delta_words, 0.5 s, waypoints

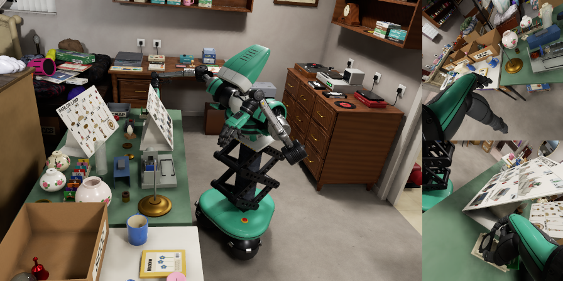R -307 894 2140, 0 100 0, 11 0 -99, 31, tips 15 15 124, 16 79 126, 7 43 67, -10 40 59, -21 40 53. L 138 653 1272, -1 100 0, 78 1 62, 96, tips 15 12 123, 21 -106 124, 4 -106 125, -13 -107 122, -28 -104 102. Base. Camera 1701, 4 46 89, 100 -8 0

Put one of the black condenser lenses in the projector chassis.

R right 28 up 75 away 15 close 15t501516498i501484498m500501497r500501498l500501498 L near 1 tipaway 0 B500500500
